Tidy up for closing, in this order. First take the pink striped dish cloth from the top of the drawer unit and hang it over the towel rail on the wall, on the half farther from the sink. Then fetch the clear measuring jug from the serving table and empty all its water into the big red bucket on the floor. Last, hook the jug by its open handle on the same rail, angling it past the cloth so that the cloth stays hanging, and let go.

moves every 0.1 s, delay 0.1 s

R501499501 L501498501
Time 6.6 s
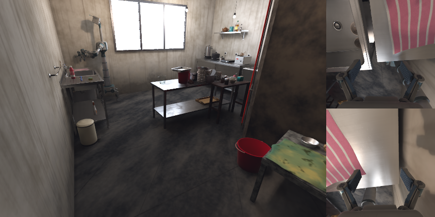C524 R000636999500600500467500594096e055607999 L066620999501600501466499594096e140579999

L501499501
L501501501499500500500
R501498502 L501505500497499501500
L502509498495498501500
L503514496493498501500
L503517494491498502500e502501500
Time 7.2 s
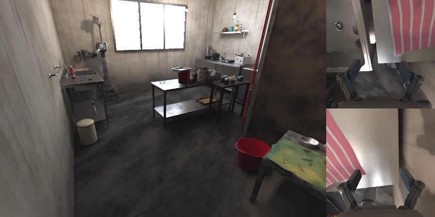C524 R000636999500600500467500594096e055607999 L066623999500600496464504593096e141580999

L503520493489497503500e503500500
L504522493488498504500e504502501
L504524493487499505500e506503501
L503524493486501507500e506503501
L500523495486503509500e506503501
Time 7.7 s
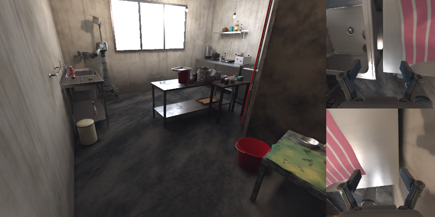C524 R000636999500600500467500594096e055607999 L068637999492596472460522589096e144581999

L496521498487507511500e506503501
L490516501487511514500e505502500
L483510506488516516500e504501500
L474503513488521518500e502501500
L464494522488528521500e499501501
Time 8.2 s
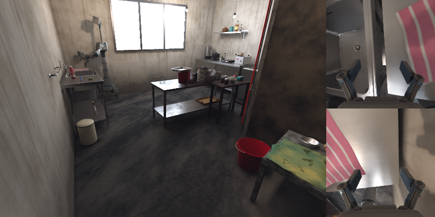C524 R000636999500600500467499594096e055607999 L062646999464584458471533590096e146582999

L456485533488535522500e496500500
L453476545486541523500e493499500
L454468558483547523500e491499500
L461463569479551523500e488498500
L474463577476553523500e486496500
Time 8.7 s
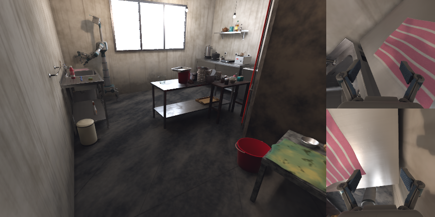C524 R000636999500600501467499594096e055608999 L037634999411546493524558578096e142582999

L489469580474554522500e485495500
L503477578471553521500e485495500
L515488571469552520500e484495500
L525499562467550518500e485495500
L532510549465549517500
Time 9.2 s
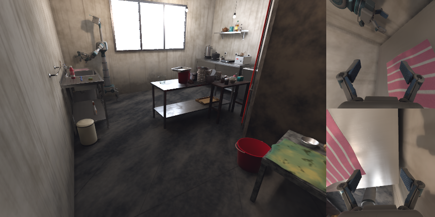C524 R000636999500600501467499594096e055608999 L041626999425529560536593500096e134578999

L535519535465547516500e484494501
L535527520465544514500e484494502
L533532504464541512500e485494502
L530534490464539510500e485493502
L525534478465536508500e485492501
